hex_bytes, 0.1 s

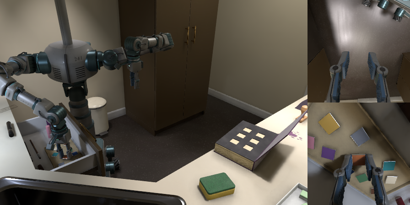R -415 715 850, 0 100 1, -100 0 7, 25. L -102 483 1145, 0 100 0, -48 0 88, 36. Base. Camera 743, 0 46 89, 100 0 0

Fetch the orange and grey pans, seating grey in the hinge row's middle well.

800800800800800800C8C8008008008008008009FF800800800
